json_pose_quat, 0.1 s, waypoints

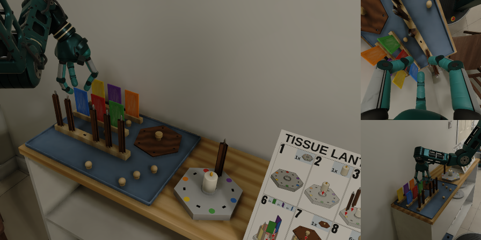R 290 375 205, 0 -2 -100, -89 46 -1, 38, tips 0 -27 153, 24 14 152, -23 14 153. Base. Camera 148 -474 668, 43 70 -57, 87 -48 8
{"arm": {"position": [0.290, 0.375, 0.205], "rotation": [0.005, 0.520, -0.854, 0.006], "gripper": 0.038, "thumb": [0.000, -0.027, 0.153], "index": [0.024, 0.014, 0.152], "middle": [-0.023, 0.014, 0.153]}, "base": [0.000, 0.000, 0.000]}

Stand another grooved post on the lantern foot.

{"arm": {"position": [0.273, 0.391, 0.200], "rotation": [0.007, 0.516, -0.857, 0.003], "index": [0.024, 0.014, 0.153], "middle": [-0.024, 0.014, 0.153]}, "base": [0.000, 0.000, -0.001]}
